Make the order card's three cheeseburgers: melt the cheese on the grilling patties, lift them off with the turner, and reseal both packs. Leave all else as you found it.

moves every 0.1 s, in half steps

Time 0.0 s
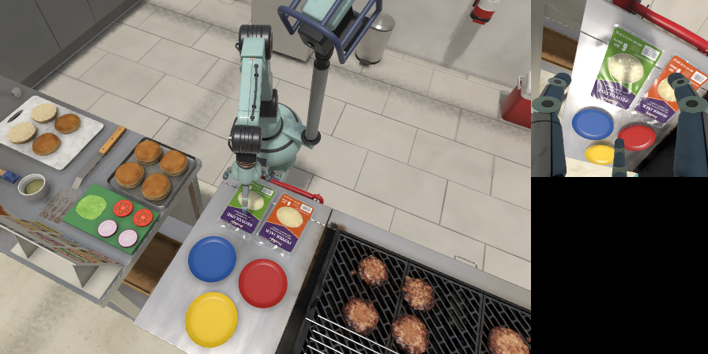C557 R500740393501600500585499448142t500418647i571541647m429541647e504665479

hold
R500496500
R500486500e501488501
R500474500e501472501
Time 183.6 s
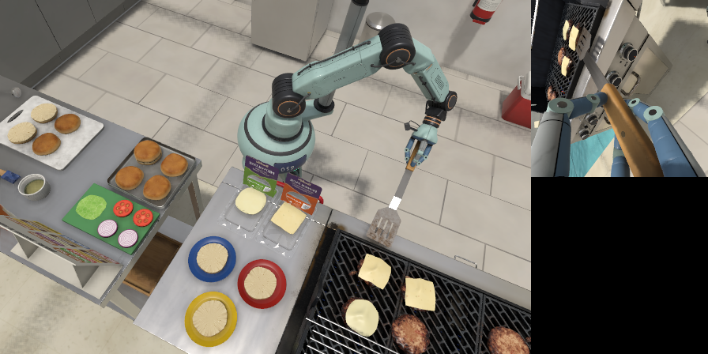C557 R654756435466565432529576559013t500472645i504507646m495506646e609658472

hold
hold
hold
hold
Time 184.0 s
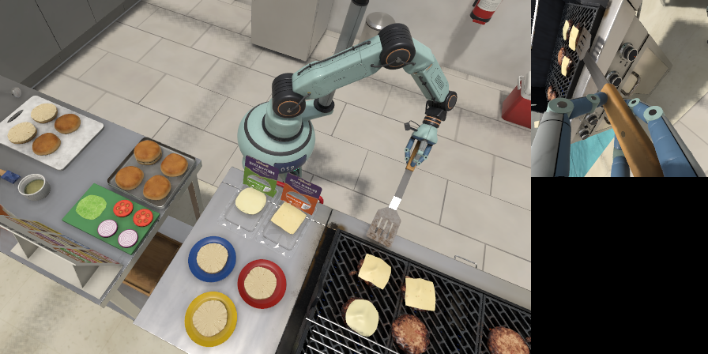C557 R654756435466565432529576559013t500472645i504507646m495506646e609658472

hold
hold
hold
hold
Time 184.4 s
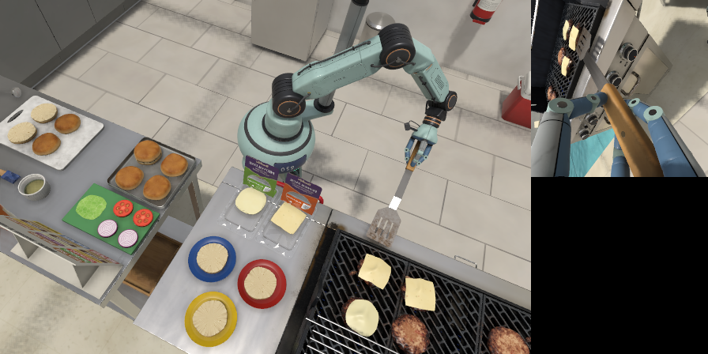C557 R654756435466565432529576559013t500472645i504507646m495506646e609658472

hold
hold
hold
hold
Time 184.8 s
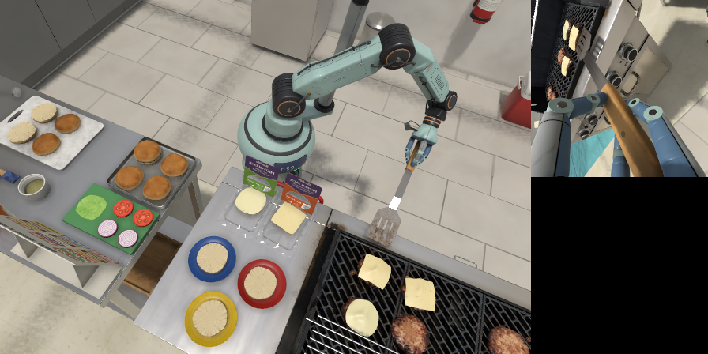C557 R654756435466565432529576559013t500472645i504507646m495506646e609658472

hold
hold
hold
hold
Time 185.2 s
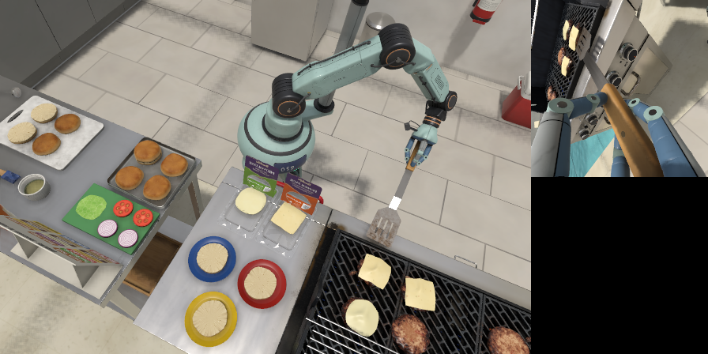C557 R654756435466565432529576559013t500472645i504507646m495506646e609658472

hold
hold
hold
hold
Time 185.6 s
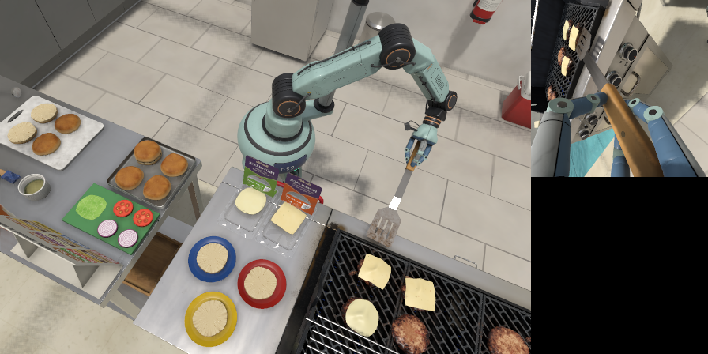C557 R654756435466565432529576559013t500472645i504507646m495506646e609658472

hold
hold
hold
hold
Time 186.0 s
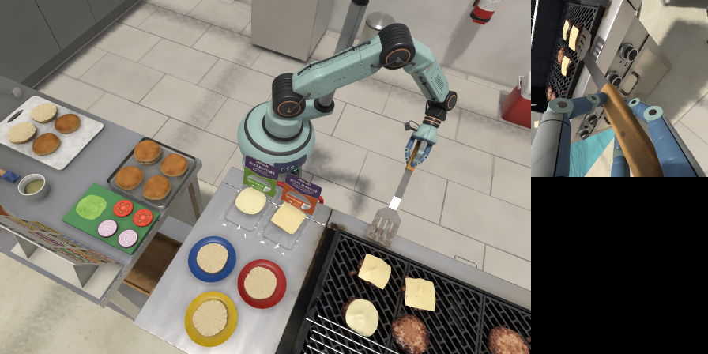C557 R654756435466565432529576559013t500472645i504507646m495506646e609658472

hold
hold
hold
hold
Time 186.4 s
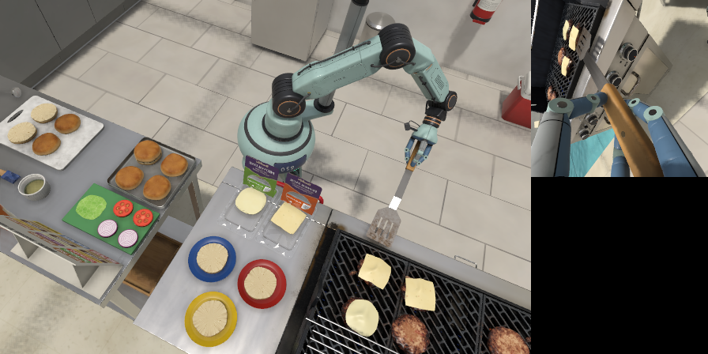C557 R654756435466565432529576559013t500472645i504507646m495506646e609658472

hold
hold
hold
hold
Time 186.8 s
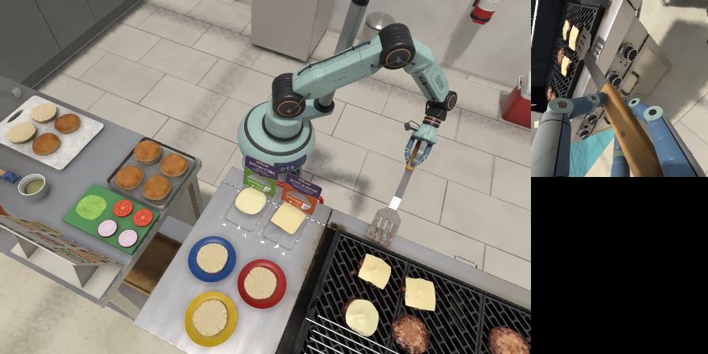C557 R654756435466565432529576559013t500472645i504507646m495506646e609658472

hold
hold
hold
hold
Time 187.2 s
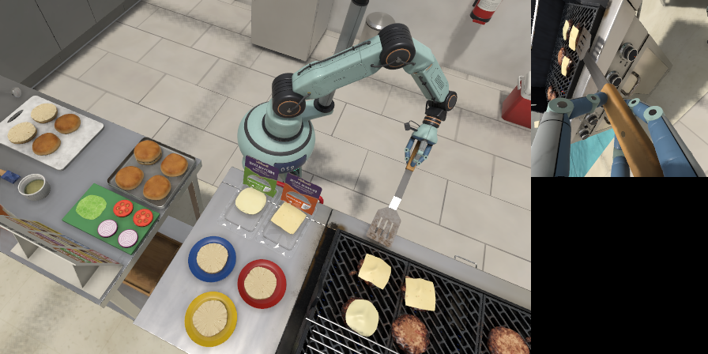C557 R654756435466565432529576559013t500472645i504507646m495506646e609658472

hold
hold
hold
hold
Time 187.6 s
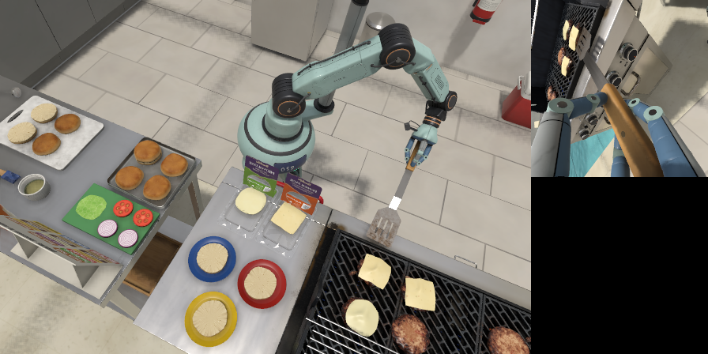C557 R654756435466565432529576559013t500472645i504507646m495506646e609658472

hold
hold
hold
hold
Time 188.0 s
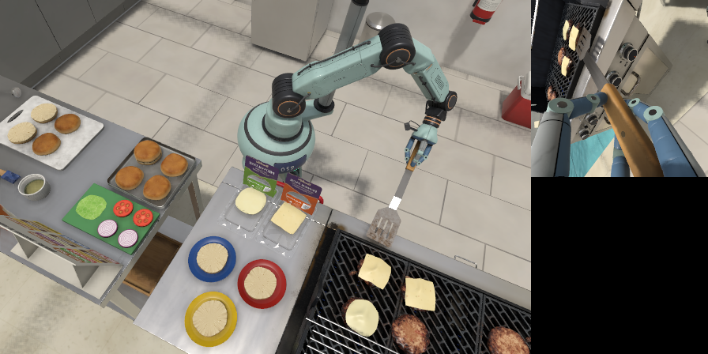C557 R654756435466565432529576559013t500472645i504507646m495506646e609658472

hold
hold
hold
hold
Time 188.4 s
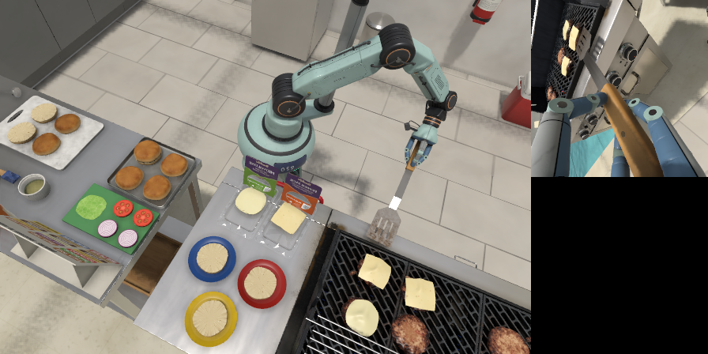C557 R654756435466565432529576559013t500472645i504507646m495506646e609658472

hold
hold
hold
hold
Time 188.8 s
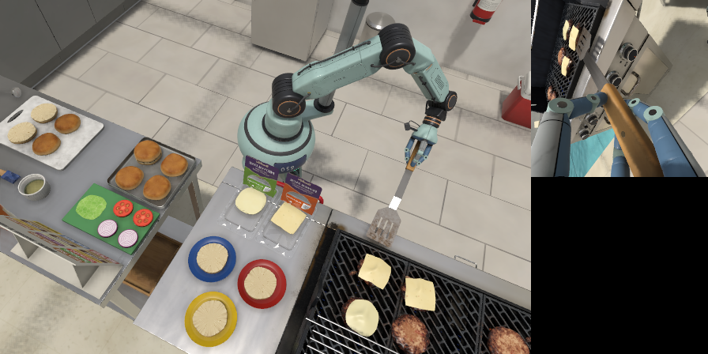C557 R654756435466565432529576559013t500472645i504507646m495506646e609658472

hold
hold
hold
hold
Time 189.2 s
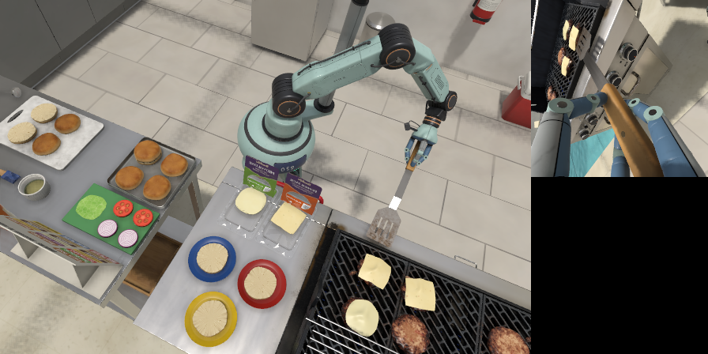C557 R654756435466565432529576559013t500472645i504507646m495506646e609658472

hold
hold
hold
hold
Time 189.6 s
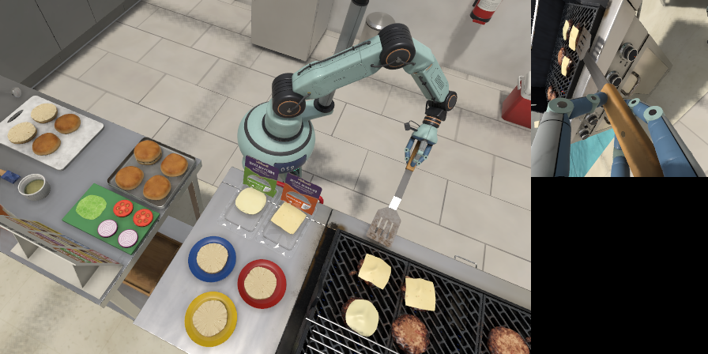C557 R654756435466565432529576559013t500472645i504507646m495506646e609658472

hold
hold
hold
hold
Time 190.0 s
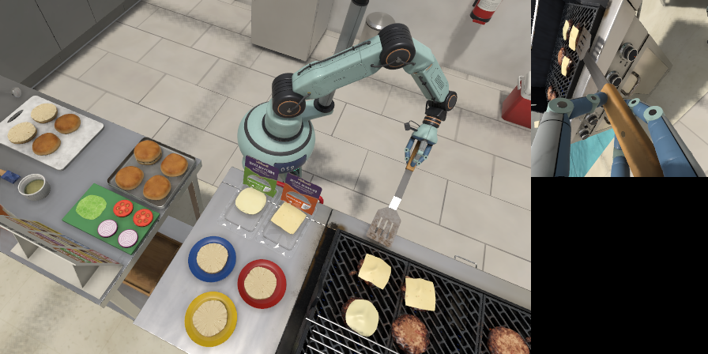C557 R654756435466565432529576559013t500472645i504507646m495506646e609658472

hold
hold
hold
hold
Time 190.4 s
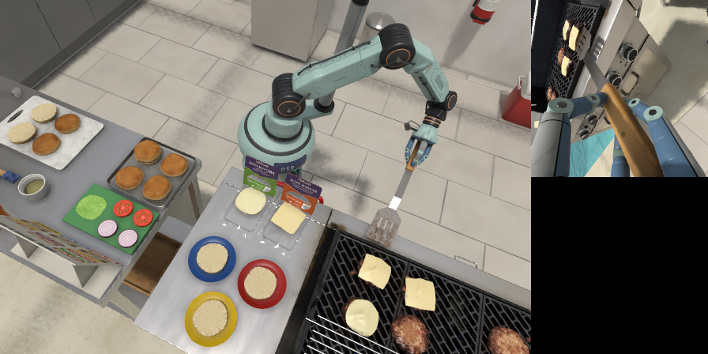C557 R654756435466565432529576559013t500472645i504507646m495506646e609658472

hold
hold
hold
hold
